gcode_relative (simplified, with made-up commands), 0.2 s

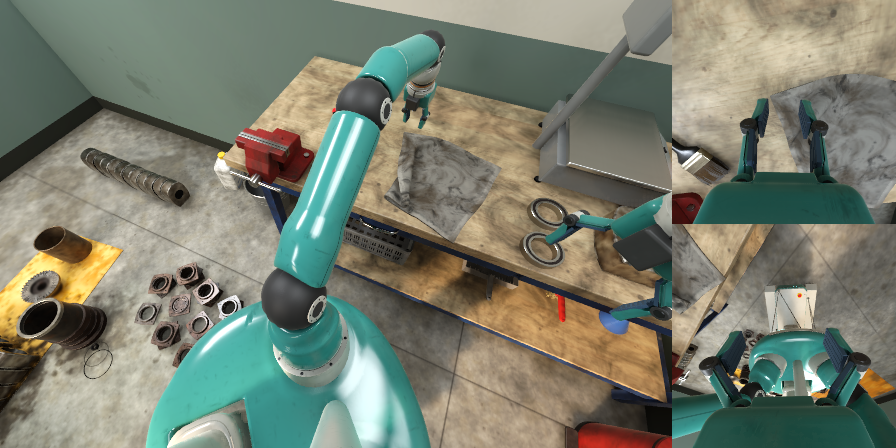R 435 54 263, 0 0 -100, 0 -100 0, 96. L 552 612 67, 23 15 -96, 56 -83 0, 40. Camera 85 63 595, 18 47 -86, 93 -36 0

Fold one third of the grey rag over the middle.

T2 G91 G1 X-1.6 Y0.1 Z-8.4
